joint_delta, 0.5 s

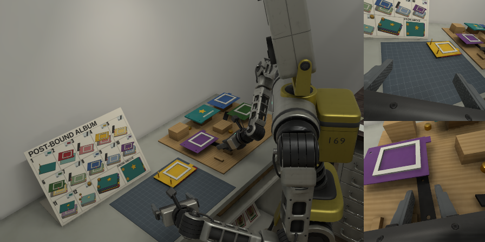R joints 45 70 -114 127 -22 -83 -51, 315 -351 20, 71 -37 -60, -46 -89 0, 38. L joints -4 9 11 114 -110 76 -61, 425 147 126, 50 -78 -37, -84 -54 0, 110. Torso joints 464. Base. Camera 134 1005 973, 22 -83 -51, -97 -21 -8

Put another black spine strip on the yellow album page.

R500501500502500500499472 B500500500
